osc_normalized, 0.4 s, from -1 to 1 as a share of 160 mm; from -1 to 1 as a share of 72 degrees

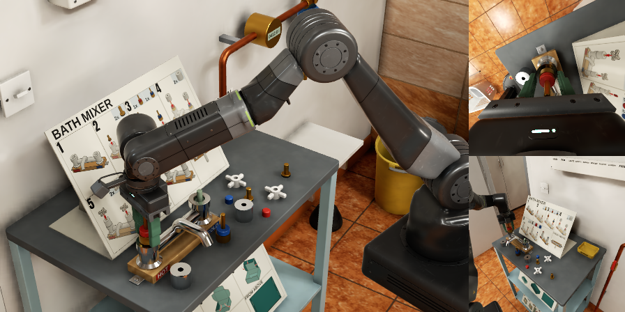R 431 496 97, 0 0 -100, 99 -12 0, 43. Base. Camera -501 1161 1046, 59 -58 -56, -70 -72 0

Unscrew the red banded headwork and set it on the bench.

[0.000, 0.004, 0.000, 0.004, -0.004, 0.000, 1.00, 0.000, 0.000, 0.000]
